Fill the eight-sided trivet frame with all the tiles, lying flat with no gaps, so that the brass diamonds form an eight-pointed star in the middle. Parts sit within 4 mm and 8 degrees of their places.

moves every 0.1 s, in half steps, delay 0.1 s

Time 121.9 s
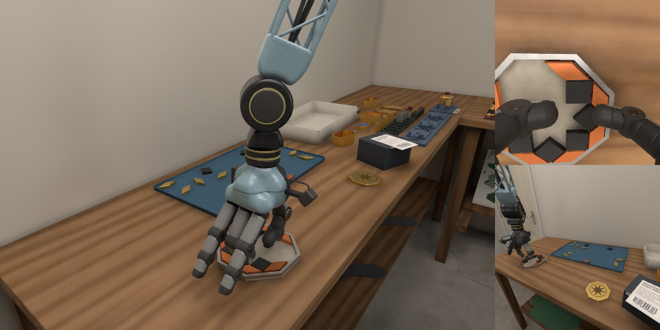C524 R501599381495600493435491425034t500469658i530621660m500526660r470621661e561429393

R476482599500526500500r500502498
R474492613500532500500i500503497r500503497
R471498626500534500500i500505496r500505496
R470500629502536499500
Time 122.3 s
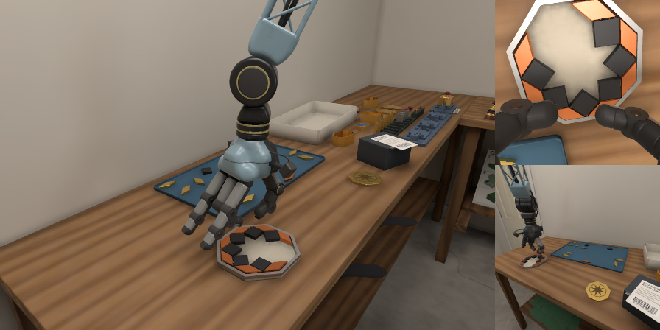C524 R496595404494600494420492441035t500469658i530621660m500528660r470622660e563429405

R470500629502536499500r500503497
R469502627501536502500i500501499
R469500630501534502500e494528542
R470500629501536502500
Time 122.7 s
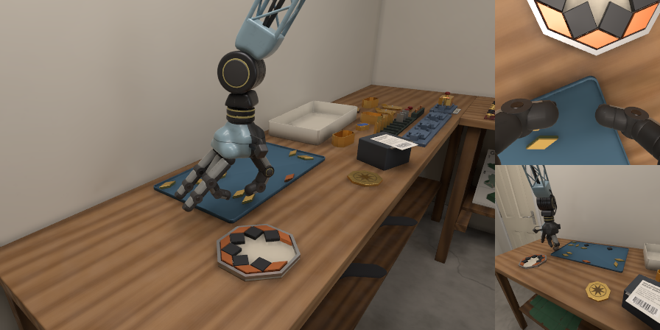C524 R490595430493600496408492462035t500469658i530625656m500528660r470625657e562434415

R469500627503536500500
R469500627503536500500
R470502621501532502500
R473506612501530502500
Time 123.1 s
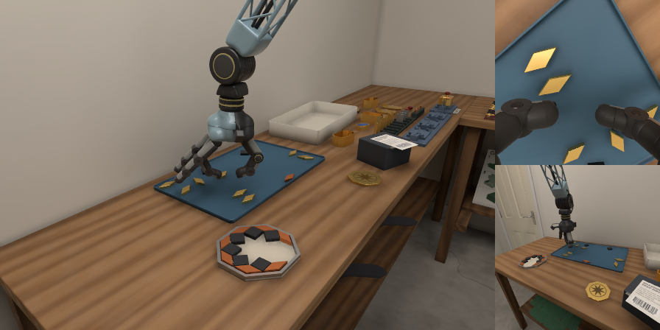C524 R485595452493600498402493483035t500469658i530625657m500528660r470625656e560440421

R478514595501526502500
R483522575500520500500
R488524554501516502500
R490518537503512500500
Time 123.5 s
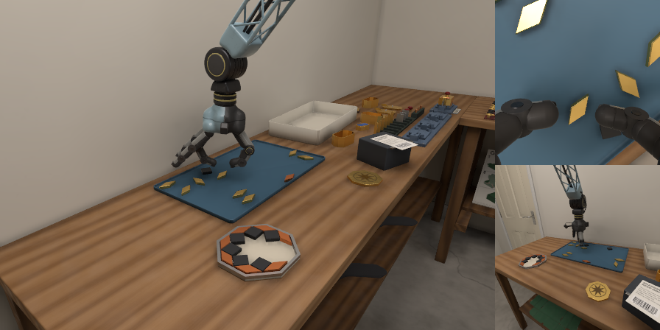C524 R480598474493600499400493503035t500469658i530625657m500528660r470625656e557451431

R494510519
hold
hold
hold
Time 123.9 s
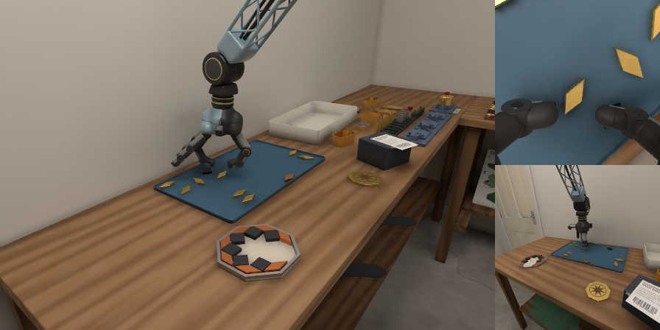C524 R479600478493600501401493507035t500469658i530625657m500528660r470625656e556453431

hold
R500510500500502500500t500504500m500497500
R501520502500504500500t500505500m500495500
R501528502500504500500
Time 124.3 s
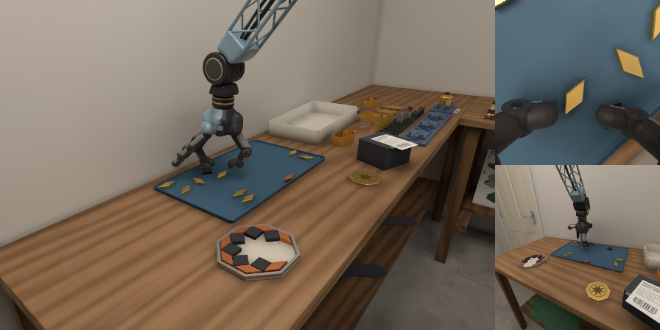C524 R479601478492600501401492508033t500471658i530625657m500526660r470625656e556454431

R500526500500504500500t500504500m500495500
R500518500m500495500
R500514500t500503500m500495500
R500508500t500503500m500495500
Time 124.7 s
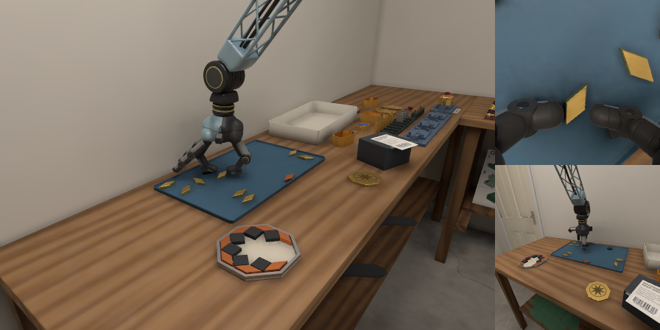C524 R479606478493600501401493510022t500475658i530625657m500520660r470625656e555457432

Rt500504500m500495500
Rt500504500m500495500
Rt500504500m500495500
Rt500504500m500495500
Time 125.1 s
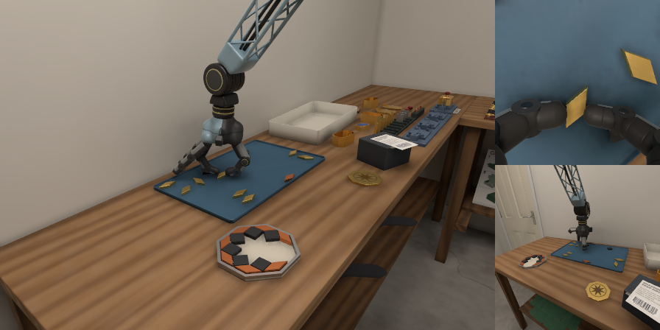C524 R479607478493600501401492510014t500479658i530625657m500515660r470625656e555458432

Rt500501499i500499501m500498499r500498501
Ri500495504m500497497r500494505
Ri500494505m500497497r500493506
Ri500494505r500496504
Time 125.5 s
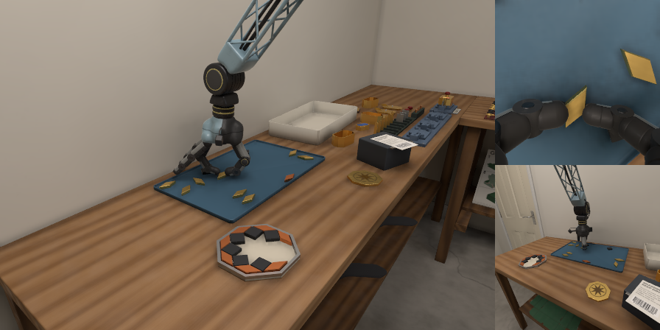C524 R479607478493600501401492510013t500479658i530621660m500515660r470621660e555458432

R500494500i500493505m500498499r500495504
R500484500r500495504
R503468488498502501500
R508454467500506500500
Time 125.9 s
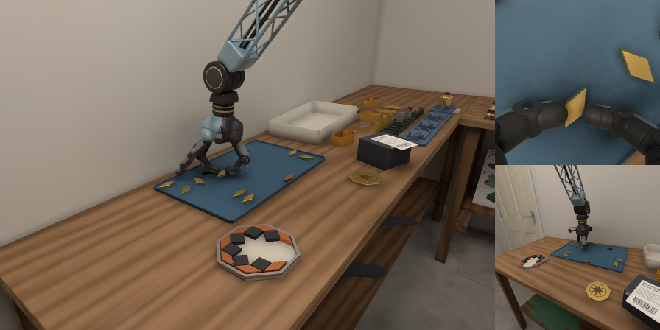C524 R479604477492600501401492511013t500478658i530614665m500515660r470615665e555455431

R510450443500510500500t500502499i500499501m500497499r500498501
R511456427500512500500
R516472411500516500500
R521486390500520500500
